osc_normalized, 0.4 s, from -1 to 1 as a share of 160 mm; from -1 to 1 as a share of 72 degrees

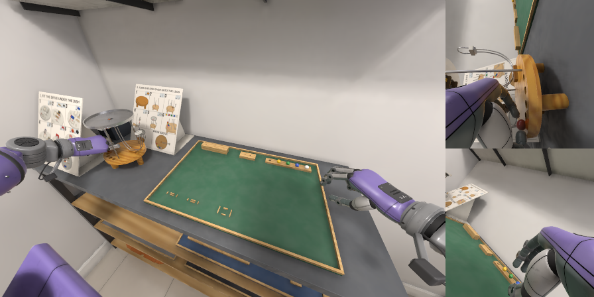R 536 -108 113, 44 43 -79, 57 55 62, 26, tips 15 26 124, 24 67 125, 6 68 125, -10 40 66. L 431 684 69, 64 50 -58, -67 73 -12, 13, tips 17 -26 106, 18 -65 108, 6 -43 65, -10 -41 58. Base. Head 26 36. Camera 180 38 431, 73 35 -58, 43 -90 0

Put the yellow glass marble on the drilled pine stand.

[0.000, 0.000, 0.000, 0.000, 0.000, 0.000, 0.47, 0.000, 0.000, 0.000, 0.000, 0.000, 0.000, 0.000, 0.000, 0.000, 0.000, 0.000, 0.000, -0.256, -0.049, 0.082, -0.004, 0.002, 0.000, 0.78, 0.000, -0.015, 0.001, 0.000, 0.000, 0.000, 0.000, -0.002, 0.049, 0.000, 0.004, 0.045, 0.000, 0.000, 0.000, 0.000, 0.000]
